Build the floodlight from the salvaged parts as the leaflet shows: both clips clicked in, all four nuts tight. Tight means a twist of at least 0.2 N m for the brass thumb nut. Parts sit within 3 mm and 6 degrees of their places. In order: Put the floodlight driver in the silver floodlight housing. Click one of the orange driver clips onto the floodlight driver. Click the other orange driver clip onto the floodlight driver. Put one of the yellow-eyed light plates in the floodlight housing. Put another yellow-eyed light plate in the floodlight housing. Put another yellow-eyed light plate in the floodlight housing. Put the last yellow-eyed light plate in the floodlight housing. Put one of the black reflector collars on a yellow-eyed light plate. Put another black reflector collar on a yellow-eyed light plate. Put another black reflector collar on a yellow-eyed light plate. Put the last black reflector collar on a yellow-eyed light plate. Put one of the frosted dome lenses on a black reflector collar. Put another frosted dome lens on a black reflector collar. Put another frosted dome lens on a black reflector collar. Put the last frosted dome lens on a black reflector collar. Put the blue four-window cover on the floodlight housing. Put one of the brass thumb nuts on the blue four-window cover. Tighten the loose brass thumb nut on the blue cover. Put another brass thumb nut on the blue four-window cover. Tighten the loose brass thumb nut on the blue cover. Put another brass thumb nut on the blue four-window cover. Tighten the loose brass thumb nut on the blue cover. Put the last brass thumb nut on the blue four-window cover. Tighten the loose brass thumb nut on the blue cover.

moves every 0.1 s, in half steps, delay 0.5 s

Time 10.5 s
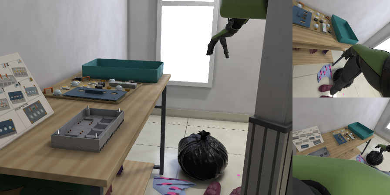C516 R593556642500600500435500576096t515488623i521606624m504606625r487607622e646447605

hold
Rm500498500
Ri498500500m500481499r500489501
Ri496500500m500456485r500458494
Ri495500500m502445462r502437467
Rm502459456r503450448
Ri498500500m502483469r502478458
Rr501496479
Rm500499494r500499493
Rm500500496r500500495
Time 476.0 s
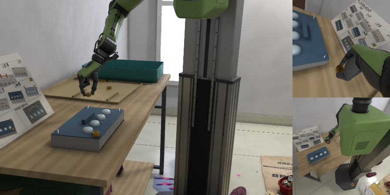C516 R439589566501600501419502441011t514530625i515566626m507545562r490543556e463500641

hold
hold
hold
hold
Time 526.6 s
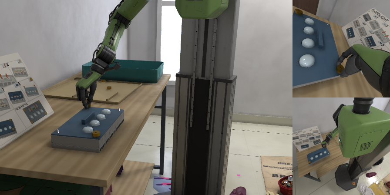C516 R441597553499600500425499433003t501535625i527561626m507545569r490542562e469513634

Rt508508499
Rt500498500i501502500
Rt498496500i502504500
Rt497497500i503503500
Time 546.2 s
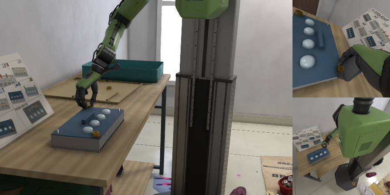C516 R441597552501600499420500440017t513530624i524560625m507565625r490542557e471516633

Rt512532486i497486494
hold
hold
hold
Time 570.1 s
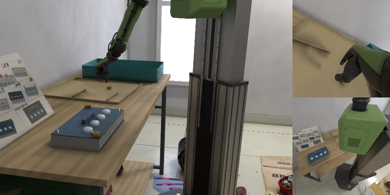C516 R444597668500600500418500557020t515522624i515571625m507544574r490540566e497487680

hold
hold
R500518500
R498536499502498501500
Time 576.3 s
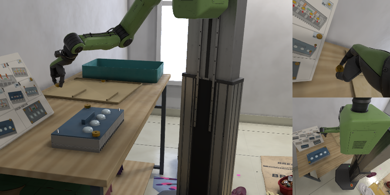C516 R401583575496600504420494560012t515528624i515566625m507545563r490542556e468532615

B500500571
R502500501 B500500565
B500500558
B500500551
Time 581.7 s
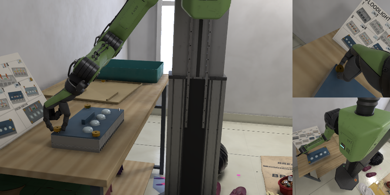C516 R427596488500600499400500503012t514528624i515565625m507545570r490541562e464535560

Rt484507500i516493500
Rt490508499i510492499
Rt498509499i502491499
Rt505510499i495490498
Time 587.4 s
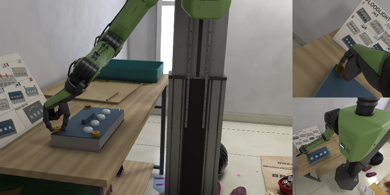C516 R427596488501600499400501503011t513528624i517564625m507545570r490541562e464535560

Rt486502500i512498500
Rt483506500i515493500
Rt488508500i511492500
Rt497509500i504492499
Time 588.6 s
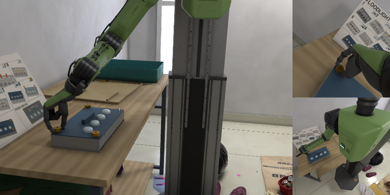C516 R427596487501600499400501503002t500535624i529559625m507545570r490541562e464535560

Rt511508497i493493497
Rt510509497
Rt508510497i497491498
Rt504500499i498502500
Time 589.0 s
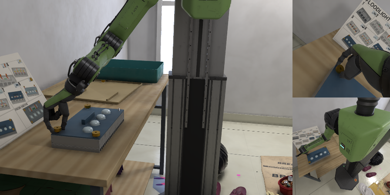C516 R427596488500600499400501503007t505531624i525562625m507545570r490541562e464535560

Rt502497500i498505500
Rt501496500i499505500
Rt497497500i503504500
Rt489500500i510500500
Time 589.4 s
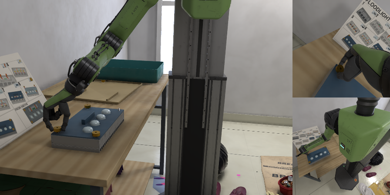C516 R427596488501600499400501503011t514528624i516564625m507545570r490541562e464535560

Rt484505500i515495500
Rt485508500i514492500
Rt493509500i507492500
Rt501510500i499491499
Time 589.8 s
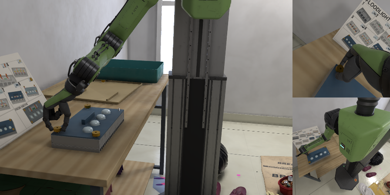C516 R427596487500600499400501503017t516525624i515569625m507545570r490541562e464535560

Rt507510499i494490498
Rt509507500i494492498
Rt509505499
Rt509505499i495494497
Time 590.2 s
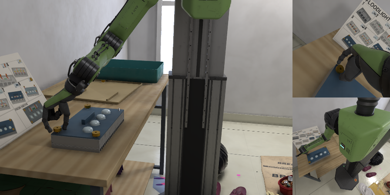C516 R427596487501600499400501503010t499530624i531564625m507545570r490541562e464535560

Rt510505498i495494497
Rt510505498i493495497
Rt511506498i493494497
Rt511507498i493493498
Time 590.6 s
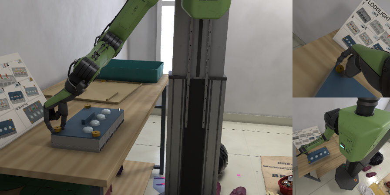C516 R427596487501600499400501503002t501535624i529559625m507545570r490541562e464535560

Rt511509497i495492497
Rt509510497i496492498
Rt505500500i497501500
R501500498t503498500i498503500
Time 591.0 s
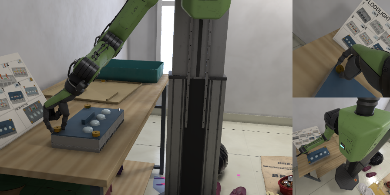C516 R427596488501600499400501503008t506531624i524563625m507545570r490541562e464535560

Rt502496500i499505500
Rt499497500i501504500
Rt492499500i507502500
Rt485503500i513497500
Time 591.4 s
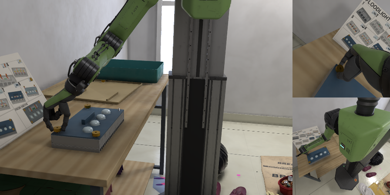C516 R427596488501600499400501503012t515528624i516565625m507545570r490541562e464535560

Rt483507500i515493500
Rt489508499i510492499
Rt498509499i502492499
Rt506510499i496490498
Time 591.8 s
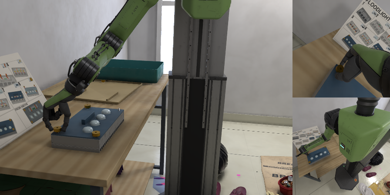C516 R427596487501600499400501503018t516524624i515570625m507545570r490541562e464535560

Rt509510499i494490498
Rt509506500i496493499
Rt509505500i495494498
Rt510504499i495495497
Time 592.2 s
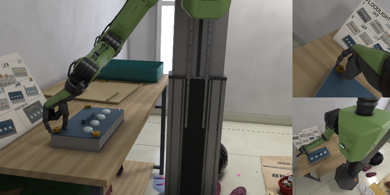C516 R427597487501600499400501503007t498531624i532562625m507545570r490541562e464535560

Rt510505498i493495497
Rt511505498i493494497
Rt511507498i493494498
Rt511508497i494493497
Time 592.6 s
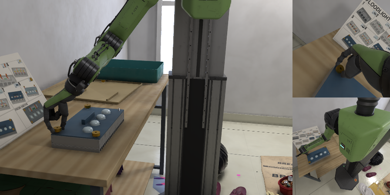C516 R427596488501600499400501503002t501535624i529559625m507545570r490541562e464535560

Rt510509497i495492497
Rt508510497i497491498
Rt504499500i498502500
Rt502496500i499505500
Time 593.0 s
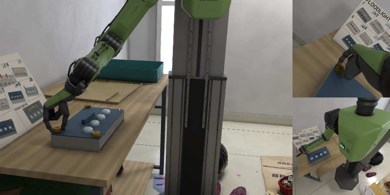C516 R427597488501600499400501503009t507530624i522563625m507545570r490541562e464535560

Rt501496500i499505500
Rt495497500i504503500
Rt488501500i512499500
Rt484506500i516494500
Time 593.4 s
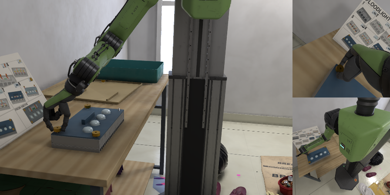C516 R427597488501600499400501503012t515528624i515565625m507545570r490541562e464535560

Rt486508500i513493500
Rt494509499i505492499
Rt503510499i498491498
Rt508511499i494489498
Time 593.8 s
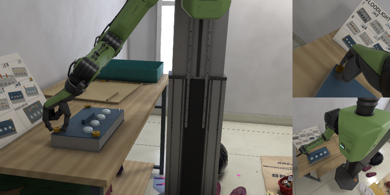C516 R427596487501600499400501503018t513524624i517570625m507545570r490541562e464535560

Rt509506500i495493499
Ri495494499
Rt509505499i495495497
Rt510505498i494495497
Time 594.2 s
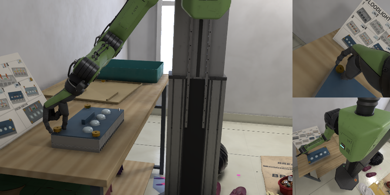C516 R427597487501600499400501503005t499533624i532561625m507545570r490541562e464535560

Rt511505498i494495497
Rt512506498i493494498
Rt511507498i493493498
Rt511509497i494492497
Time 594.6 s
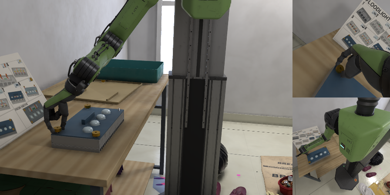C516 R427596487501600499400501503003t502534624i528559626m507545570r490541562e464535560

Ri496492497
Rt504500500i497501500
Rt503497500i499504500
Rt502496499i499506500
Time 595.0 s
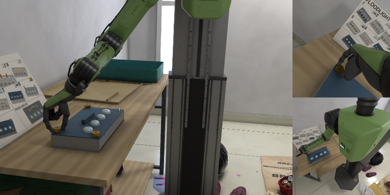C516 R427597488501600499400501503010t509530624i521563625m507545570r490541562e464535560

Rt498497500i502504500
Rt490499500i508501500
Rt484504500i514496500
Rt484508500i515492500
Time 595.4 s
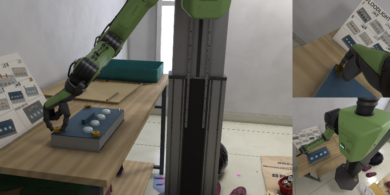C516 R427597488501600499400501503013t515527624i515566625m507545570r490541562e464535560

Rt491509500i509492500
Rt500509500i501491499
Rt507510499i495490498
Rt508510499i493490498
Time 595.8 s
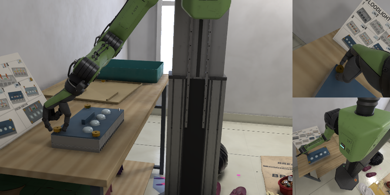C516 R427597487501600499400501503018t510524624i520569625m507545570r490541562e464535560

Rt508505499i495494498
Rt509505500i495495498
Rt510504499i495495497
Rt510505498i494495497
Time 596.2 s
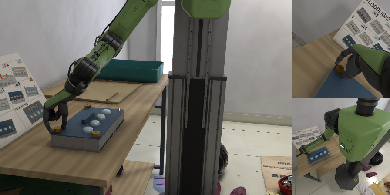C516 R427597487501600499400501503003t500534624i531559625m507545570r490541562e464535560

Rt511506497i493494497
Rt511507497i493494497
Rt511508498i494493498
Rt510510498i496492498
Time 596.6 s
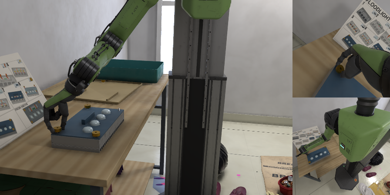C516 R427597487501600499400501503004t502533624i527560625m507545570r490541562e464535560

hold
Rt503498500i498503500
Rt502496499i499505500
Rt500496499i500505500
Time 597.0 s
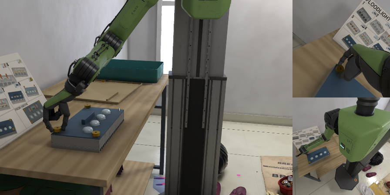C516 R427597488501600499400501503011t510529624i519564625m507545570r490541562e464535560

Rt493498500i505503500
Rt486502500i512498500
Rt483506500i515494500
Rt488508500i512492500
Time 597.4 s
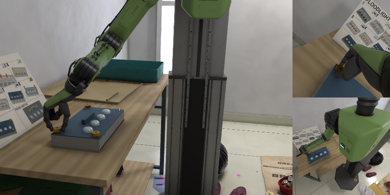C516 R427597488501600499400501503013t516527624i515566625m507545570r490541562e464535560

Rt497509500i504492499
Rt505510499i497490498
Rt508511499i494489497
Rt508506500i495493499
